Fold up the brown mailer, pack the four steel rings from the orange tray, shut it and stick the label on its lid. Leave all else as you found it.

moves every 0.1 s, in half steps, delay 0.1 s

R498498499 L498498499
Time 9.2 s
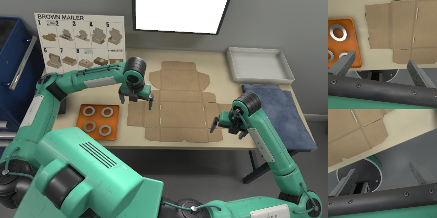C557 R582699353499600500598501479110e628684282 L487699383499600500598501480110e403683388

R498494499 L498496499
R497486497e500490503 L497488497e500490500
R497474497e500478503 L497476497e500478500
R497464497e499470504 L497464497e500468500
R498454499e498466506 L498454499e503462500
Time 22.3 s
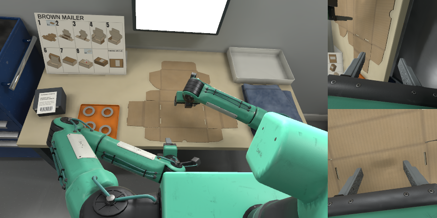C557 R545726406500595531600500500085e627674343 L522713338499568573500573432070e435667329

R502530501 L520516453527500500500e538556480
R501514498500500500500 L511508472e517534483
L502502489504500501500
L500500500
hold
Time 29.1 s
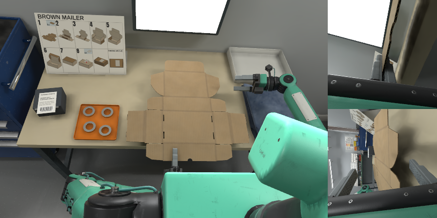C557 R600692419405524518528593524110e670680315 L531719342500470595499595530003e444702294

R485482529502492534500 L498478496521500500500
R482486524502492531500 L497486497514500499500
R484488518502496525500
R489492506501498514500 L500498497
hold
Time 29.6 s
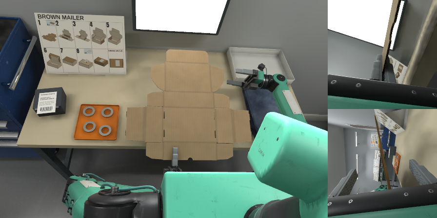C557 R597689425401496513500597526110e655683324 L530715342500458591499591542003e445703293

hold
hold
hold
L498498499503500500500
R498498499
R498496499
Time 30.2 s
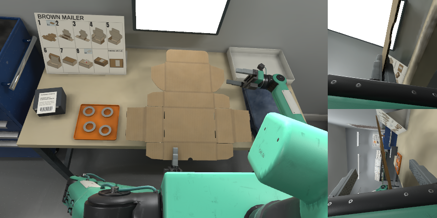C557 R596689425401496513500597526110e654683325 L531715342500457590499590543003e445703293

R498496499
hold
hold
R479498497
R457498497
R436498497e479506506
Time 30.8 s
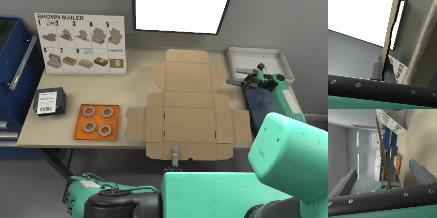C557 R595689426401496513500597526110e653683325 L531715342500457590499590543003e445703293

R429498499
R425496498
R426498497
R436498497
R447498496
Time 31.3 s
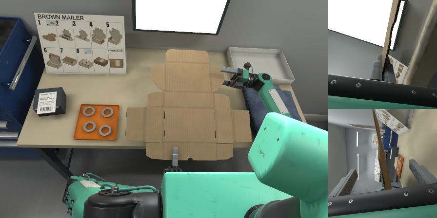C557 R577689426401496513500597526110e647686326 L531715342500457590499590543003e445703293

R471498496
R490498496
hold
hold
hold
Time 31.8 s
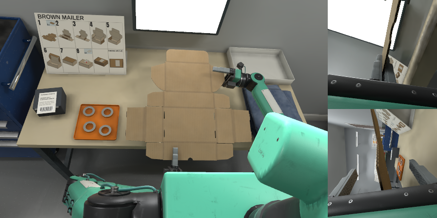C557 R570689425401496513500597526110e643687326 L531715342500457590499590543003e445703293

R500498497500500500460
R500498497500500500460
R500498497500500500460
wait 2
R498498499500500500460
R498496499500500500460
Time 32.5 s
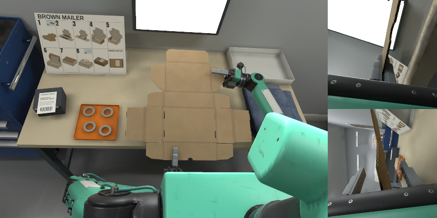C557 R570689425401496513500597526070e644687326 L531715342500457590499590543003e445703293

R500496497500500500460
R500498497500500500460
R500498497500500500460
hold
R500498497500500500460
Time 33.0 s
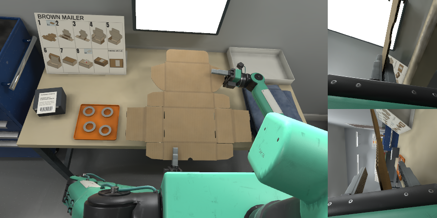C557 R570689425401496513499597526055e643687326 L531715342500457590499590543003e445703293

R500498497500500500460
R500498497500500500474
hold
hold
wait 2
R499490502516500500500 L500496506487500499500
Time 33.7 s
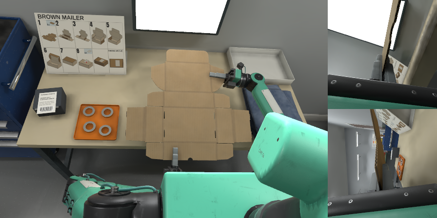C557 R570689425401496513499597526003e644688326 L531715342500457590499590543003e445703293

R500480503533500499500 L499496513474500499500
R498470499545500500500e493496508 L499498520464500498500
R498464490554498499500e496498505 L497500524460500500500
R496458478558498500500e498506496 L499498528463498500500
R495460464558498500500e502512486 L501498530466498499500
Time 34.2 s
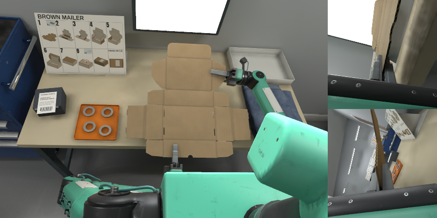C557 R571682426401492512500582558003e643688326 L530716346500484599500599516003e440701292

R494472452558496500500 L499498531466498499500
R495484445558496500500 L501498533466498499500
R494492439557496499500 L502500531467498501500e499492520
R497496434555498500500 L501502530467498501500e502490523
R497500428555498500500 L499504526467498501500e500490521
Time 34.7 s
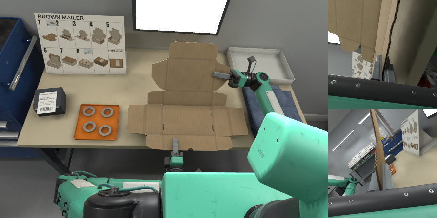C557 R571677416401488506500545589003e644693320 L530716352500512599501599488003e438699294

R496500425555496500500 L499504523469498502500
R495512424555496500500 L500508521468498504500
R498528424554498502500 L499512520468498504500
R496542422554498502500 L498516517469498502500
R496550422554496502500 L499516513472498505500
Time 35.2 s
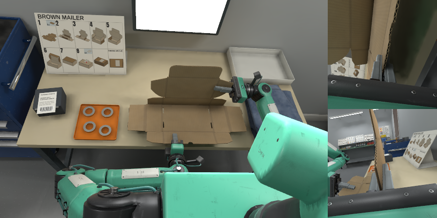C557 R571681396401487499501488599003e644703304 L530719358501541591501591459003e438696298

R496554422555496500500e498526445 L499514510475498505500
R496554425554496502500e498524445 L499512507480498504500
R495550432547496501500e494520452 L499510504486500504500
R494542447536496502500e490516462 L499508502489500504500
R493524465521496503500e493508481 L500504503493498505500
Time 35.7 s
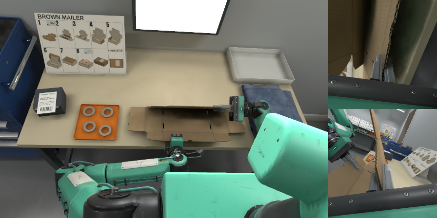C557 R571694380401490493500446584003e644708292 L530722359501556583502583444003e438696300

hold
hold
R490496496493496502500 L502500504497498503500
R489484512480496501500 L500502506490498502500
R491470535466498502500 L500506506479498503500
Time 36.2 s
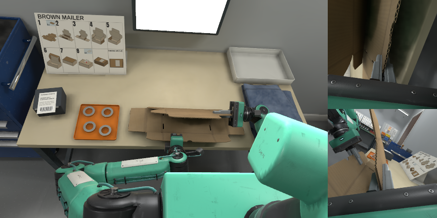C557 R572698377401490492500438578003e644709290 L530722359501559581501581441003e438696300

R493464557452498503500 L501510508468498504500
R494464574442498503500 L501512508459500504500
R494474583441498501500 L502512510452500503500
R495486588438500501500 L501512508449500503500
R496494590439502500500 L501510508448500502500
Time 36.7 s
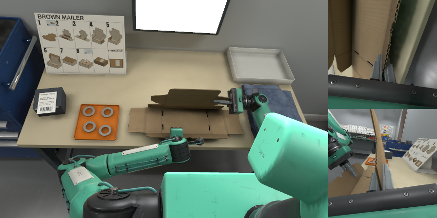C557 R571691393401487496499475597003e642704304 L530725361501579561501561420003e441694306

R496498590439502500500e484458576 L501510508445500502500
R496510590440500498500e481454576 L499510510443502501500
R497520585440500498500e475454574 L502508510445502500500
R496526571447502496500 L502504507453502499500
R496524553459502496500 L502500504466502499500
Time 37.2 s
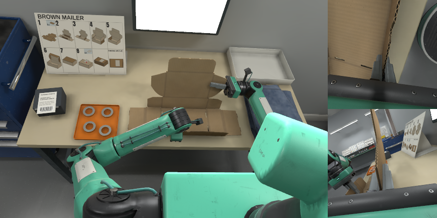C557 R571693417401485503498528596003e637694323 L530727364500599517501517401003e448692315

R498516527476500497500 L502500501482502500500
hold
R497502497497500497500
hold
hold
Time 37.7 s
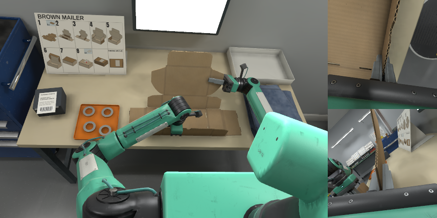C557 R570696424401487506499547588003e634689329 L530727364501600501501501400003e451691318

R500498497500500500500
hold
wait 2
R497498497500500500537
hold
hold
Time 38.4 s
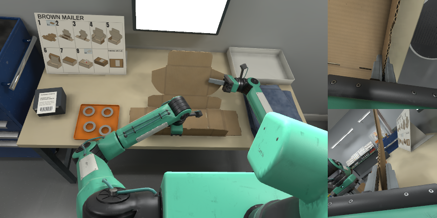C557 R570696424401487506499547588026e634689328 L531727365501600502501502400003e451691318

hold
R504498498
R537502500497500497500
R580506506494500498500
R608506507493500499500
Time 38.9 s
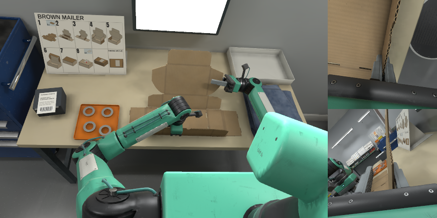C557 R575696425401488506500548588040e635689329 L530727365501600502501502400003e451691318

R610502505494500500500
R575500502
R530496499
hold
R504500495498498499500
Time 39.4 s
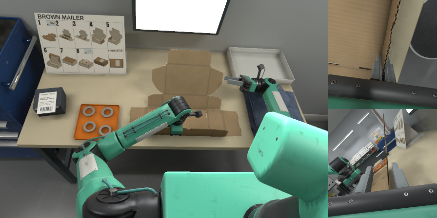C557 R593697427401487507499551586040e642684331 L530728365501600502500502400003e451691318

hold
hold
R504502495486500495460
R505504497470500489500
R508506497458502484500e529494491
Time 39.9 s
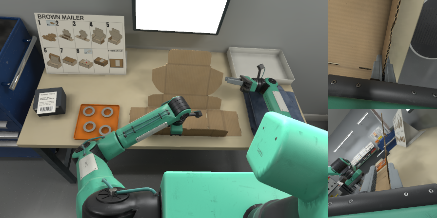C557 R594697427401489507500557582014e642683331 L530728365501600501500501400003e451691318

R504506495451502484500e532492491
R502510494448502481500
R502512494447502478500
R502512494449504477500
R504516493450506475500
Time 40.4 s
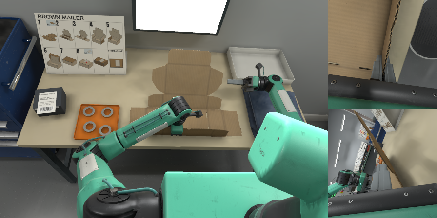C557 R596701426401513509516588544000e652682328 L531727365501600502500502400003e451691318

R504522490451506474500
R505526488454506471500
R505534486458506463500
R504542483465506458500
R503560479474504454500e518474507
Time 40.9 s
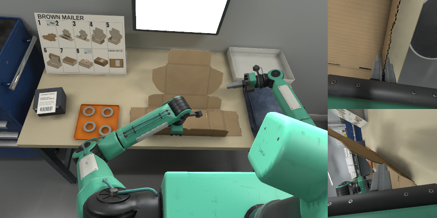C557 R597708424409541504541591509000e657678328 L531727365501600502500501400003e451691318

R498572475485502450500
R477574472494502458500
R455562463498500469500
R454522444499500483500
R462480425
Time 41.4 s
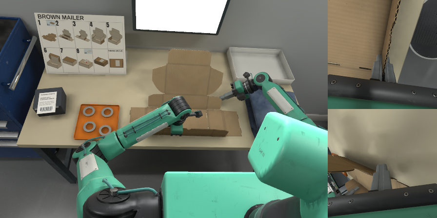C557 R591725416429570500570571499000e660676328 L531728365501600501500501400003e451691318

R455458421
R432456432
R407470461e484504510 L498500499
R399488491
R412506516
